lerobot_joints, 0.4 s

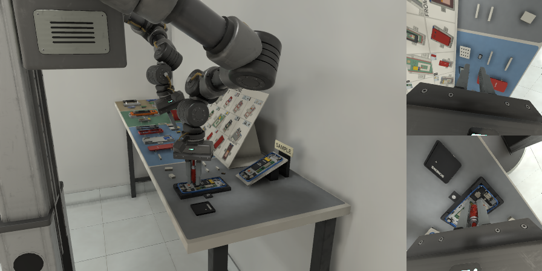R joints 64 -8 -113 92 -72 -27 130, 313 30 41, 0 0 -100, -89 46 -1, 15. L joints 75 58 -122 136 -55 -57 -114, 338 348 133, 35 5 -94, -94 1 -35, 22. Torso joints 937. Base. Camera 106 -773 430, 27 92 -29, 96 -28 0
{"right_j1.pos": 63.5, "right_j2.pos": -8.3, "right_j3.pos": -113.2, "right_j4.pos": 92.4, "right_j5.pos": -72.3, "right_j6.pos": -27.1, "right_j7.pos": 129.5, "right_grip.pos": 13, "left_j1.pos": 74.5, "left_j2.pos": 57.9, "left_j3.pos": -121.9, "left_j4.pos": 136.3, "left_j5.pos": -54.6, "left_j6.pos": -57.2, "left_j7.pos": -114.1, "left_grip.pos": 20, "t1.pos": 936.9, "forward.pos": 0.0, "left.pos": 0.0, "turn_left.pos": 0.0}

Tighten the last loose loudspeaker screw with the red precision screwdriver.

{"right_j1.pos": 61.5, "right_j2.pos": -7.2, "right_j3.pos": -110.3, "right_j4.pos": 92.2, "right_j5.pos": -74.9, "right_j6.pos": -29.0, "right_j7.pos": 155.4, "right_grip.pos": 0, "left_j1.pos": 74.8, "left_j2.pos": 57.9, "left_j3.pos": -122.0, "left_j4.pos": 136.4, "left_j5.pos": -55.0, "left_j6.pos": -57.1, "left_j7.pos": -113.7, "left_grip.pos": 20, "t1.pos": 935.8, "forward.pos": 0.0, "left.pos": 0.0, "turn_left.pos": 0.0}
